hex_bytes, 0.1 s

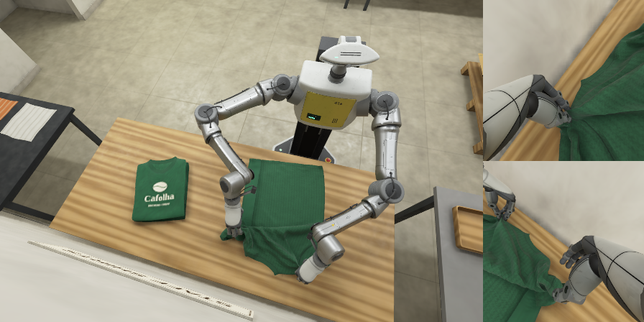R -70 1070 238, 9 100 0, -13 1 -99, 53, tips 13 16 134, 24 85 135, 6 86 135, -11 86 131. L 195 1175 50, 0 100 0, 69 0 72, 0, tips 17 -42 135, 26 -57 136, 6 -56 137, -12 -52 132. Base. Camera 1220, -5 89 46, 100 6 0

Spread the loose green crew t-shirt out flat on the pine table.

8008008008008008007C08008008008008008008008008008008008007A28207FA8008037BCFFF800800800800800800800800800800800800800800800
